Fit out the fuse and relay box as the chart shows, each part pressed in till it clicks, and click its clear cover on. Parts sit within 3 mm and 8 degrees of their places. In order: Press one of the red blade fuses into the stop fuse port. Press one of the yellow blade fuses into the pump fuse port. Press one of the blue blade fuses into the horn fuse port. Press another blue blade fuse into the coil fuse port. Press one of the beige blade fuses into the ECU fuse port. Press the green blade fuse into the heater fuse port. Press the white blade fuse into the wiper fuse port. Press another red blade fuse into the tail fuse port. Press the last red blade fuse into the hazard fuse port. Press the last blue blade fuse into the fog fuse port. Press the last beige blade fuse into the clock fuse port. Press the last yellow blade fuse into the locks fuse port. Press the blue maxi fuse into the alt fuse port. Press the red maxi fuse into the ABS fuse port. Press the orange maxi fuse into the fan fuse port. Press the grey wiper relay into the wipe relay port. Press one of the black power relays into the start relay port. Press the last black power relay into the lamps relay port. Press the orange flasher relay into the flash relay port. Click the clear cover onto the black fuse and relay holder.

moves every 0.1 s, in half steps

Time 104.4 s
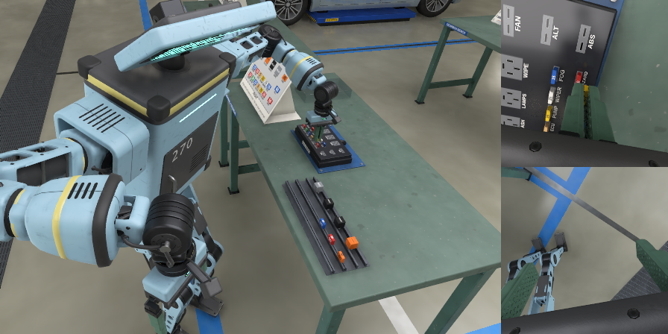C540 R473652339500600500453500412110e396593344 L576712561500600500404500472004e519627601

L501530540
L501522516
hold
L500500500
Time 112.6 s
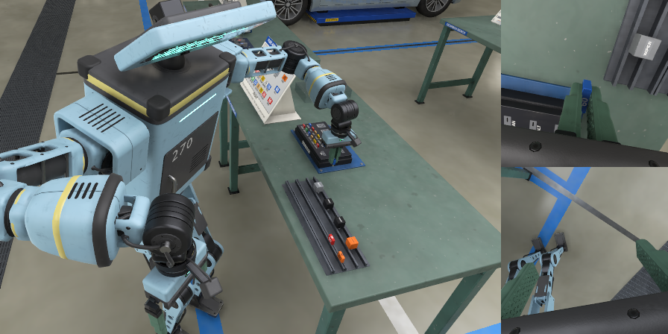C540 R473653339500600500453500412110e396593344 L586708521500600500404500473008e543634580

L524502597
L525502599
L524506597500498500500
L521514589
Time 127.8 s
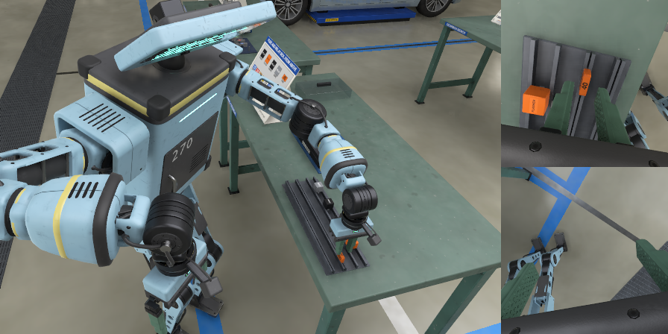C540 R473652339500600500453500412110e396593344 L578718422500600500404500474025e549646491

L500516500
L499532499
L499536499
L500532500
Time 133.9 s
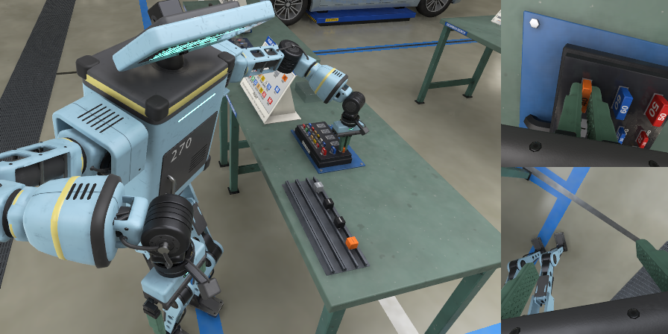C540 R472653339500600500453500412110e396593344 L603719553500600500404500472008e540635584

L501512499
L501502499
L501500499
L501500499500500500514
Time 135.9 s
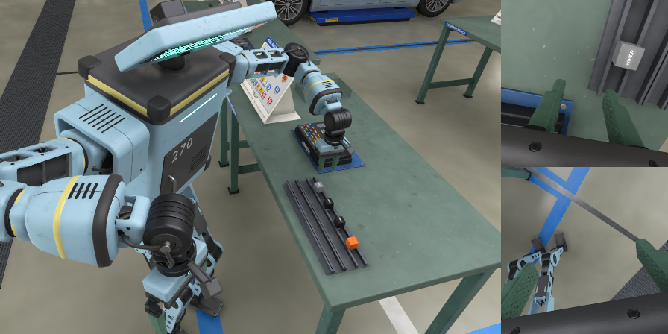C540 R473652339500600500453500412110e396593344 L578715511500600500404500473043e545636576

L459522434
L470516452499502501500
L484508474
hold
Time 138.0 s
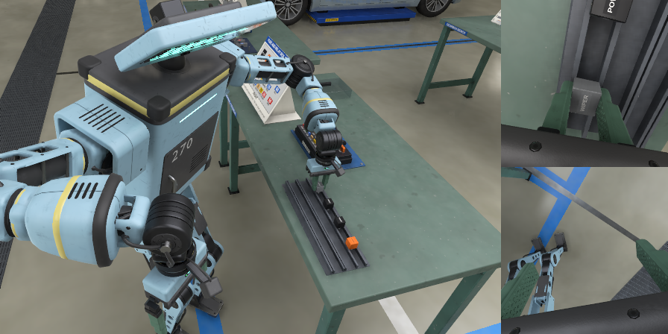C540 R473652339500600500453500412110e396593344 L572726501500600500403500474027e549643568

L500464500e501478507
L504440507
L509422522
L518424543
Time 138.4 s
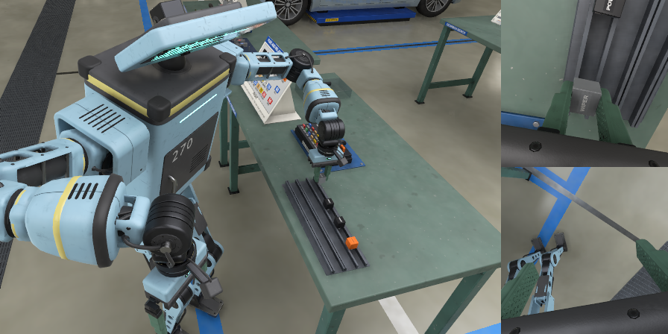C540 R473653339500600500453500412110e396593344 L573714503500600499403500474027e548637572

L527448568500498500500
L534472585
L538488590
L538498592
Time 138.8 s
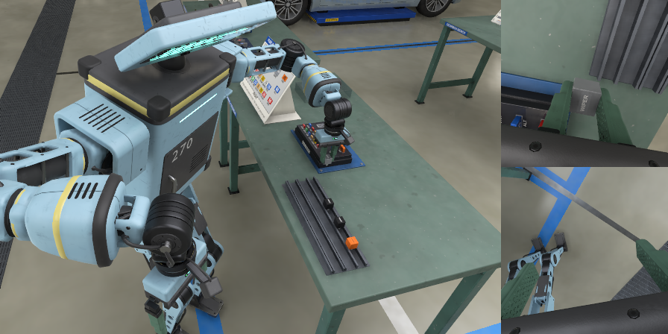C540 R473653339500600500453500412110e396593344 L580706520500600499404500473027e540633583

L538500592
L538500592501500499500
L538502592
L538502592503498500500
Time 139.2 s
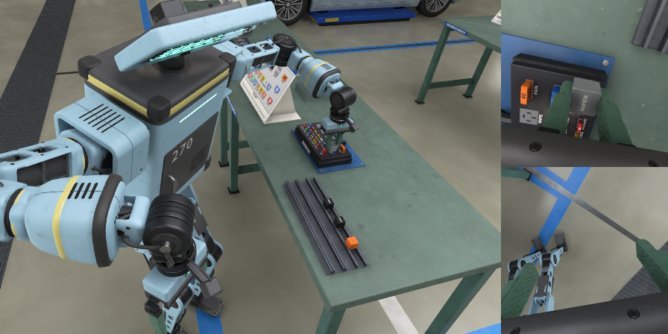C540 R473653339500600500453500412110e396593344 L587706538500600499404500473027e534631590

L540500594
L537508591
L536518587
L529528568
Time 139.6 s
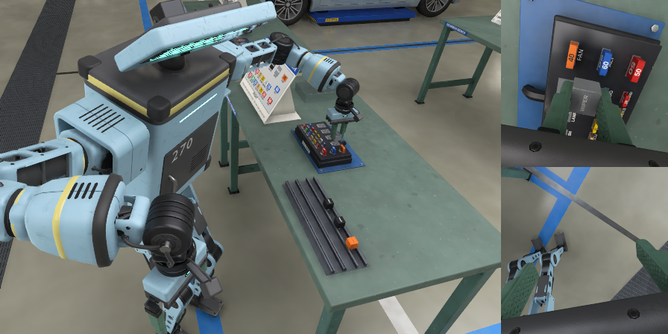C540 R473652339500600500453500412110e396593344 L597708560500600500404500473027e531631592

L517538539e507502493
L506534516
hold
hold
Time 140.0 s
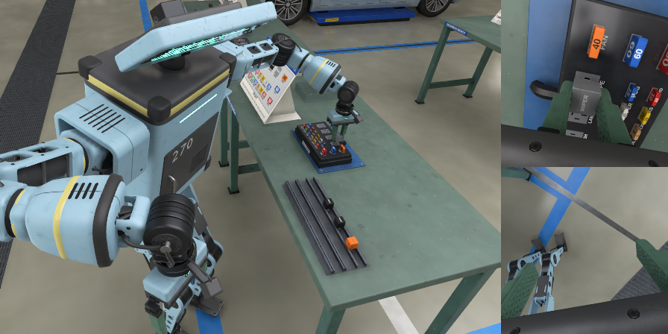C540 R473653339500600500453500412110e396593344 L599715566500600500404500473027e533632591

hold
hold
L500504500
L497508500500498500500
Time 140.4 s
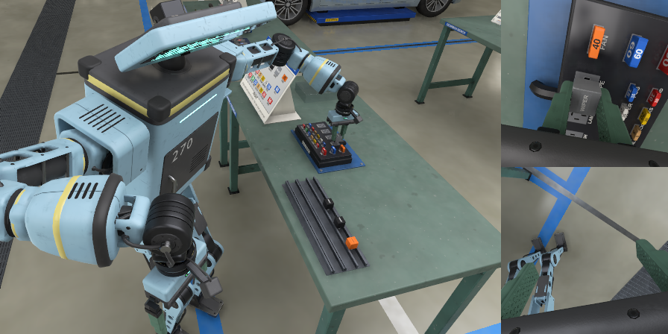C540 R473653339500600500453500412110e396593344 L599715566500600500404500472027e533632591

L497508500
L500508500
L500512500
L500514500
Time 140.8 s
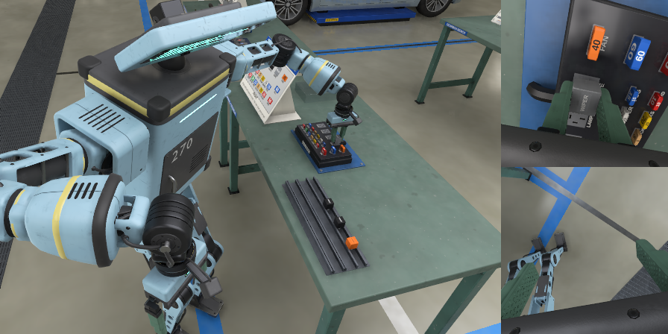C540 R473653339500600500453500412110e396593344 L599717566500600500404500472027e533632591

L500516500
L500520500
L500524500
L500526500
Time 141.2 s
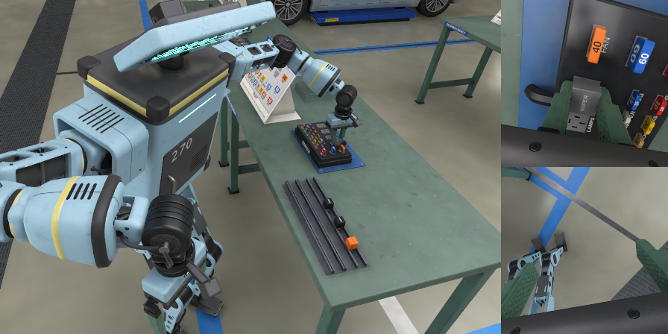C540 R473653339500600500453500412110e396593344 L599719566500600500404500472027e534633590

L500520500
hold
hold
L500510500
L500502500
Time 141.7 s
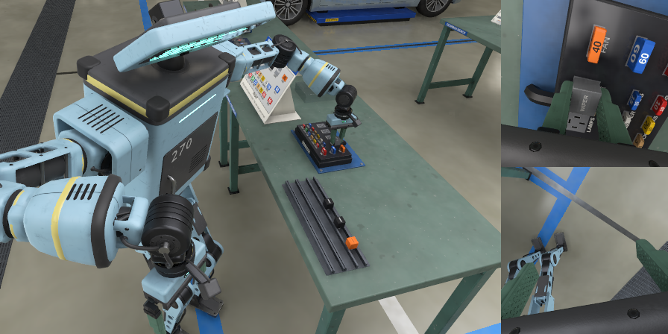C540 R473653339500600500453500412110e396593344 L599719566500600500404500472027e534633590

L500500500
L500500500500500500514
hold
hold
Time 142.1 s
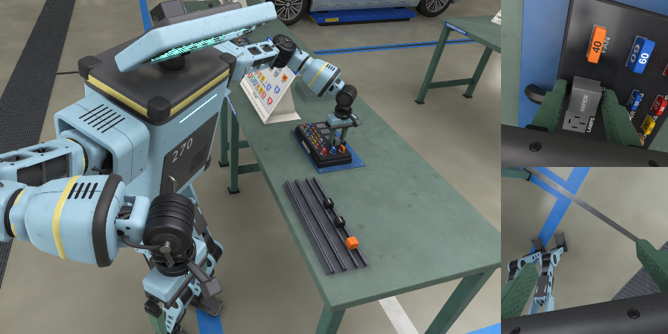C540 R473652339500600500453500412110e396593344 L599719566500600500404500472041e533633591

hold
L500496500
L500476500
L499458496
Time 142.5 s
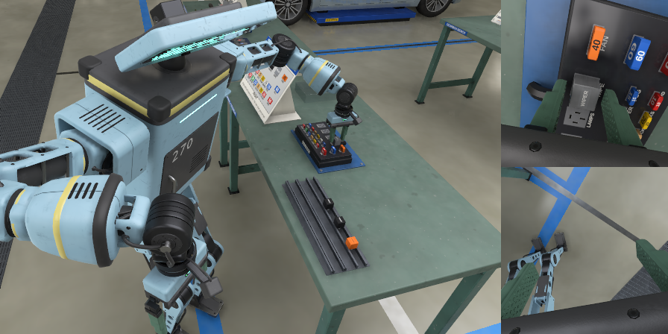C540 R473652339500600500453500412110e396593344 L599717566500600500404500472041e533632591

L494460473
L488470446500502500503
L481484423
L479492408
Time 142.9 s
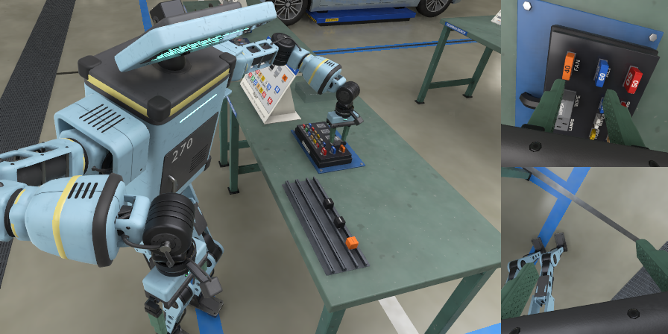C540 R473652339500600500453500412110e396593344 L596710552501600500404501473044e533631591

L476498403
L476500400e530502470
L478500401
L478500401
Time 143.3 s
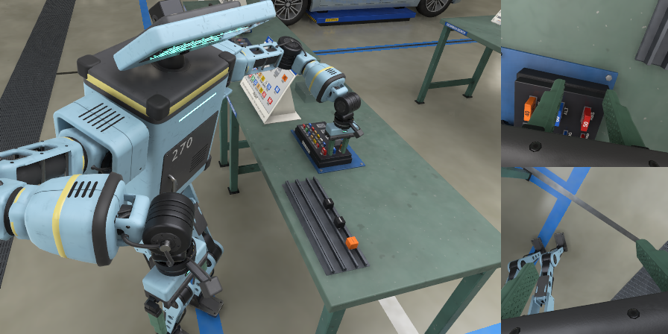C540 R473652339500600500453500412110e396592344 L590709530501600500404501472044e539632585

L475504404
L476502403499502501500
L476506403e538508447
L477512404
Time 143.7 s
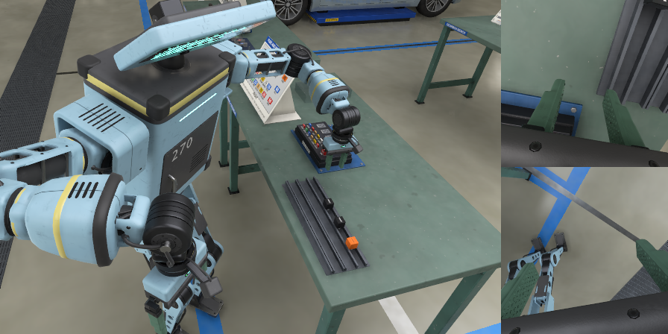C540 R473652339500600500453500412110e396592344 L585711509500600500404500473044e547635574

L479516403
L477522404
L479526408
L478526414e526518430
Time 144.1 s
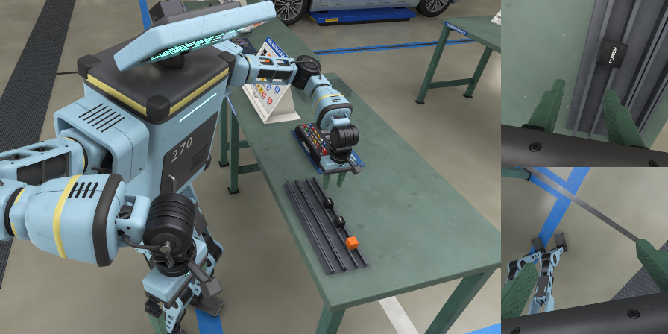C540 R473652339500600500453500412110e396592344 L580716488500600500404500473044e554639559

L482520430e518512443
L487514447499502499500e512510457
L494508473
hold
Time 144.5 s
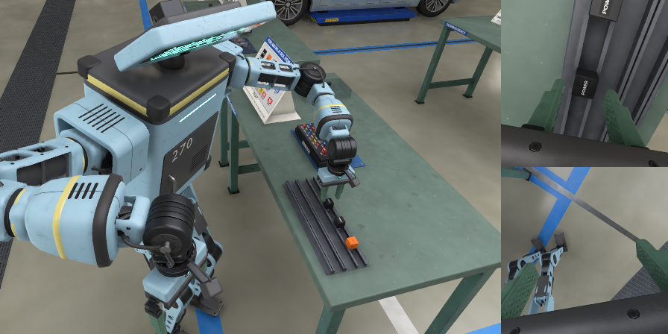C540 R473653339500600500453500412110e396593344 L578718479500600500403500474044e557641549

L500500500
hold
L500502500
L500516500
L500530500
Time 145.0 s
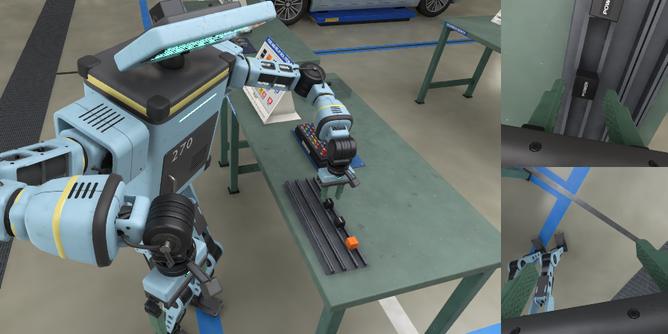C540 R473652339500600500453500412110e396593344 L578720479500600500403500474044e557642549

L500534500
L500530500
L500520500
L500510500
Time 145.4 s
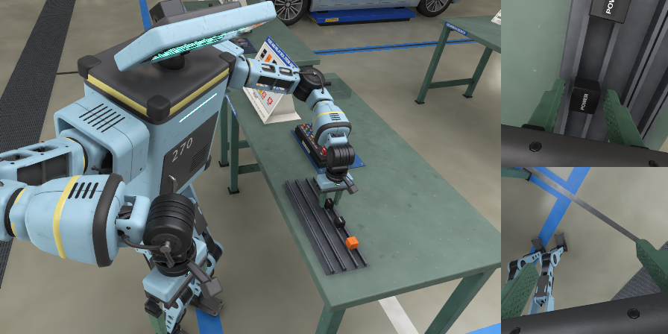C540 R473653339500600500453500412110e396593344 L578726479500600500403500474044e556645548

L500504500
hold
L500500500500500500460
L500500500500500500460
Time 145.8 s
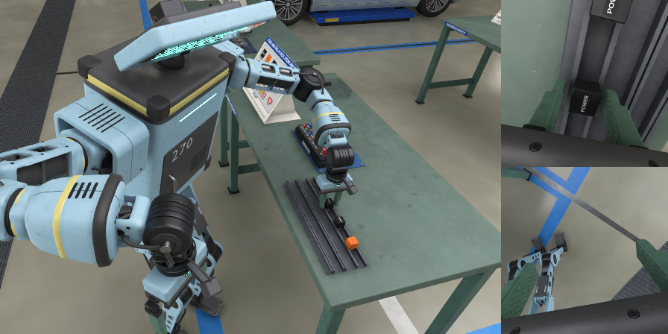C540 R473652339500600500453500412110e396593344 L578726479500600500403500474036e556645548

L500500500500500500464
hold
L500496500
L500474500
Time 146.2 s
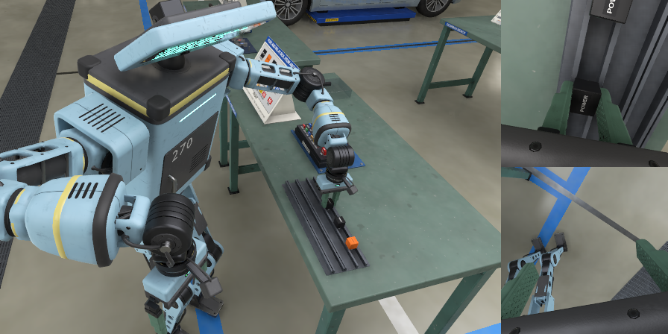C540 R473653339500600500453500412110e396593344 L578726479500600500403500474027e556645548

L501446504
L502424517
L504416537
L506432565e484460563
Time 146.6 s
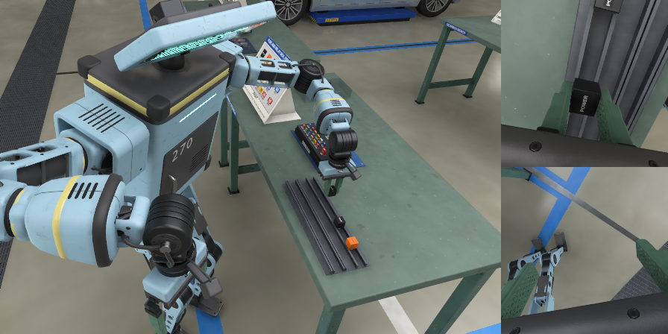C540 R473653339500600500453500412110e396593344 L578711483501600499403501474028e556639554

L507458588e474468575
L510480600501498501500e465480581
L510494602e460486577
L509500605
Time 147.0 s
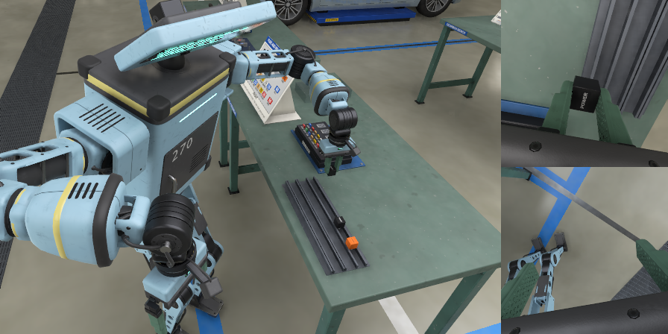C540 R473653339500600500453500412110e396593344 L580705504500600500404500473027e549633572

L509500605
L509502605
L511500607
L511500607
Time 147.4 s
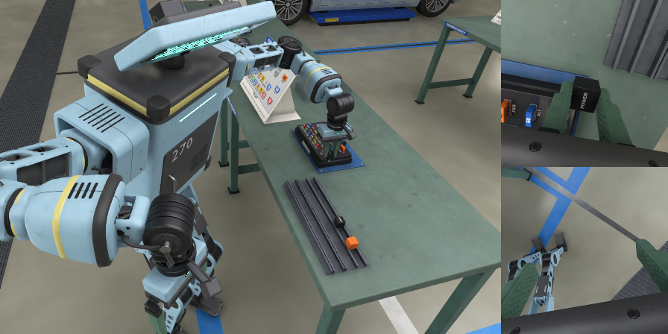C540 R473653339500600500453500412110e396593344 L582705527500600500404500473027e538631586

L509500605
L509500605
L509500605
L509500605
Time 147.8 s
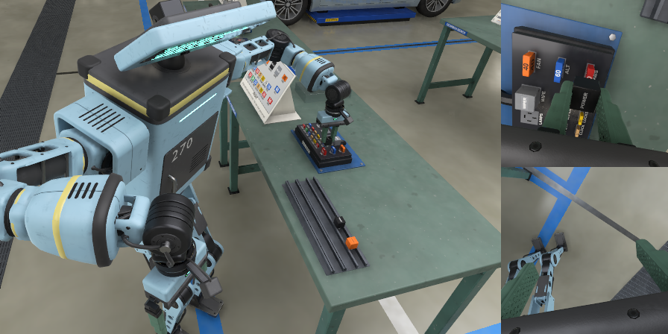C540 R473653339500600500453500412110e396593344 L585705551500600500404500473027e527629596

L509500605
L509500605
L509500605501498499500
L509502605
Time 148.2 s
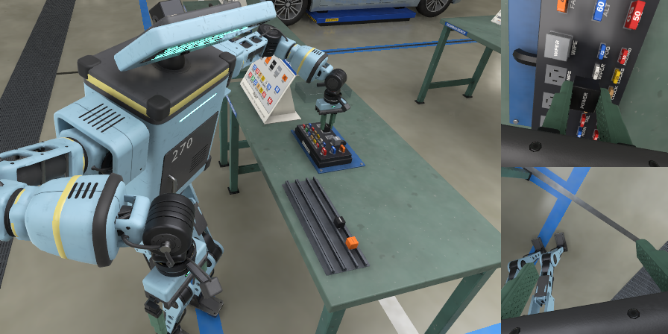C540 R473653339500600500453500412110e396593344 L587705571500600500404500473027e519626601

L509504605
L510514600
L509528592
L504542561
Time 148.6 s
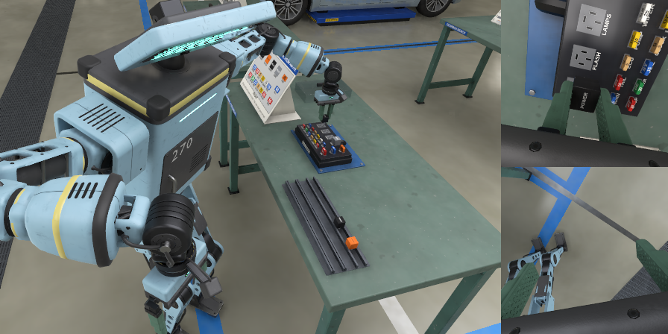C540 R473652339500600500453500412110e396593344 L589709596500600500404500472027e518626602

L503544530
L501526510
hold
L499500499
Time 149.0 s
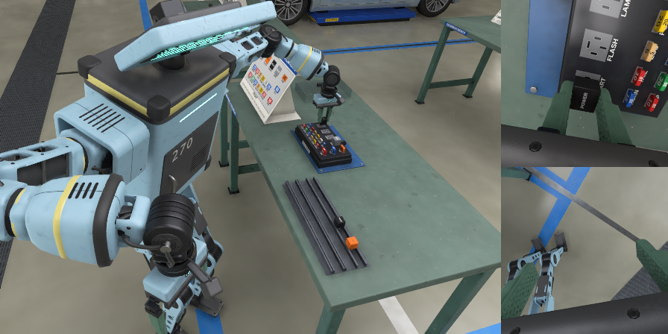C540 R473653339500600500453500412110e396593344 L590715600501600500404501473027e520627601

hold
hold
L500500500
hold
L500496497
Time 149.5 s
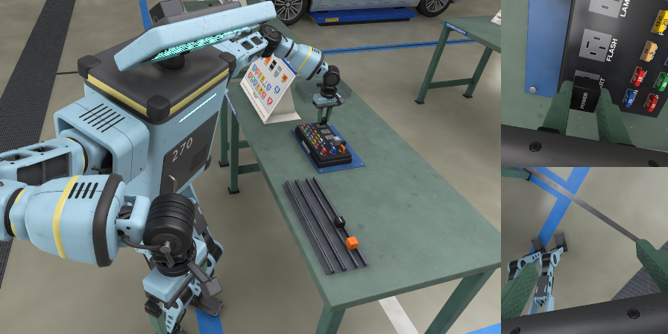C540 R473653339500600500453500412110e396593344 L589715600501600500404501472027e520627601

L500498497
L500504497
L500510500
L500512500
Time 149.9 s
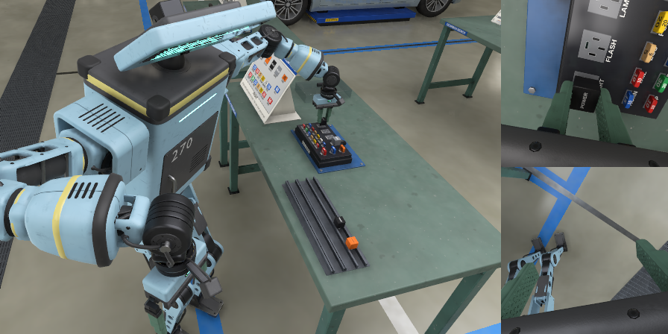C540 R473653339500600500453500412110e396593344 L589715599500600500404500472027e520627601

L501516499499500501500
L501520499
L501522499500500500500
L500526500
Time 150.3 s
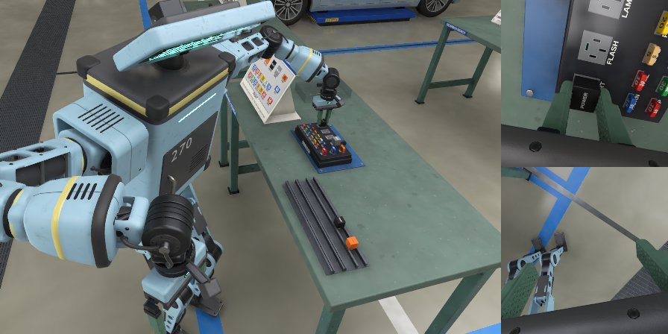C540 R473653339500600500453500412110e396593344 L589718599500600500404500472027e521628600

L500524500
hold
hold
hold
L501510499
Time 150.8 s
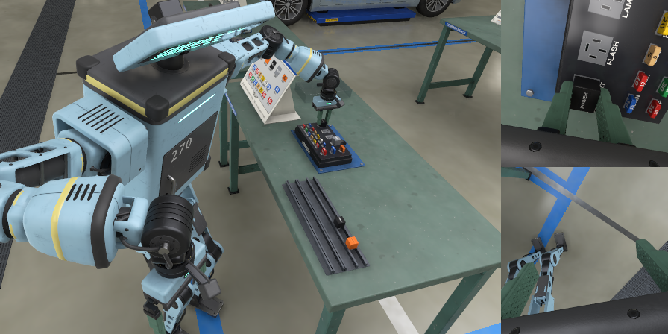C540 R472653339500600500453500412110e396593344 L589718599500600500404500472027e521628600

L500502500
L501500499
L501500499500500500514
hold
